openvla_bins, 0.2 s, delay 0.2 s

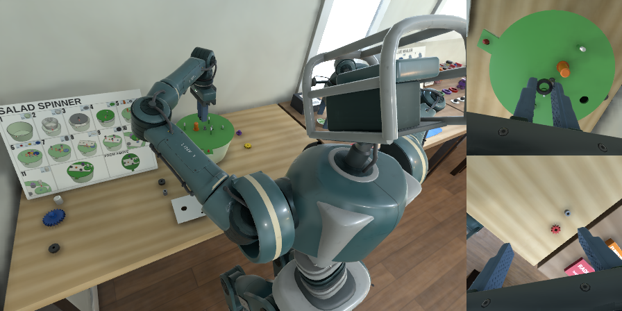R 351 -145 928, -8 73 68, 6 -67 74, 87. L -114 -145 875, -10 74 67, -51 -62 60, 21. Base. Camera 695, 9 -73 -68

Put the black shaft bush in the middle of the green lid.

128 128 128 128 128 128 202 129 131 144 128 128 128 0 128 128 128
